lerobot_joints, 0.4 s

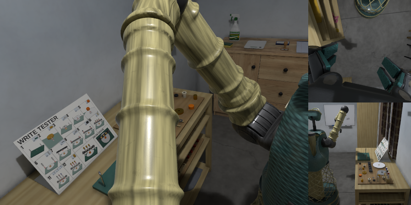R joints 152 15 41 108 -33 -62 50, 635 -9 314, 0 0 -100, 0 100 0, 112. Torso joints 539. Base. Camera 651 84 794, -45 -73 -53, -80 59 -13
{"j1.pos": 151.5, "j2.pos": 14.8, "j3.pos": 40.6, "j4.pos": 107.7, "j5.pos": -32.9, "j6.pos": -62.3, "j7.pos": 49.8, "grip.pos": 100, "t1.pos": 539.3, "forward.pos": 0.0, "left.pos": 0.0, "turn_left.pos": 0.0}

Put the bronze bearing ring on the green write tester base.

{"j1.pos": 151.5, "j2.pos": 14.8, "j3.pos": 40.5, "j4.pos": 107.7, "j5.pos": -32.9, "j6.pos": -62.3, "j7.pos": 49.8, "grip.pos": 100, "t1.pos": 539.3, "forward.pos": 15.7, "left.pos": -2.0, "turn_left.pos": -14.4}
